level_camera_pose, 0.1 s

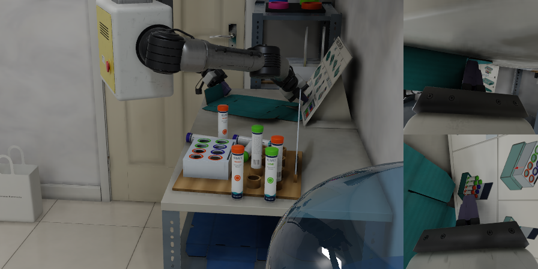R 400 610 2132, 61 64 46, 72 -69 1, 0. L 104 637 2333, 65 62 -45, 57 0 82, 0. Base. Camera 1528, 0 34 94, 100 0 0
R600653783561564546572431501000 L526659833565562455557500582000 B500500500

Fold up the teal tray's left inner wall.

R605654782562564546572430501005 L527659832565561455557500582000
